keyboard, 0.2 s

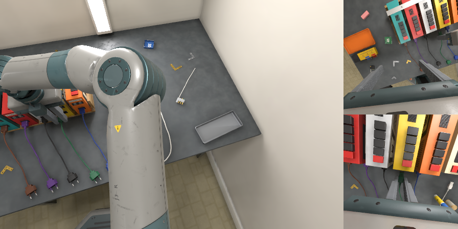R -357 642 270, 0 100 0, 95 0 31, 18. L -596 479 169, 0 100 0, 100 0 10, 128. Camera 729, 7 90 43, 100 -8 0

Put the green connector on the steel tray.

R> d2 r26 s4 x18
